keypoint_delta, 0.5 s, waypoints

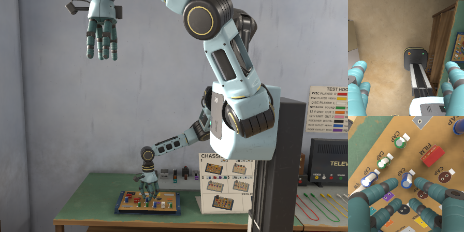R -101 644 1361, 8 100 -4, -70 8 71, 23, tips 18 -19 130, 19 20 130, -19 12 131, -19 -14 130. L -186 -28 769, 0 100 0, -4 0 100, 112, tips 19 66 131, 19 -66 131, -19 -66 131, -19 66 131. Base. Camera 702, 1 17 99, 100 -3 0

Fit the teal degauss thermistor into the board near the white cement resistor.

R526449553512500502495501510t501495500i500504500m500512500r500490500 L500500500500500500500500500 B500500500
